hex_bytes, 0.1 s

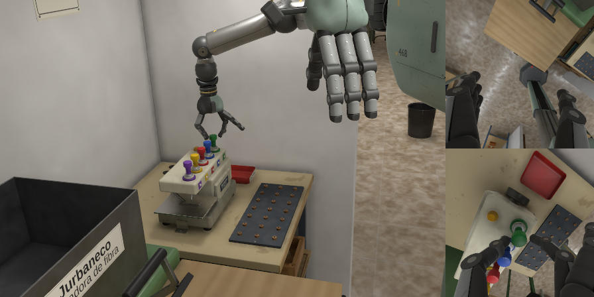R -73 565 1542, 2 100 0, 96 -3 27, 33, tips 0 -26 145, 23 103 129, 0 25 147, -23 103 129. L 139 179 624, 0 100 0, -16 0 99, 126, tips 0 76 145, 23 -74 147, 0 -74 147, -23 -74 147. Base. Camera 803, -3 37 93, 100 7 0

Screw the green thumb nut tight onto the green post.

8008008007FC80957CCA58008218008008008008007E2801800800800800800800800800800000800800800800800800800800800800800800800800800
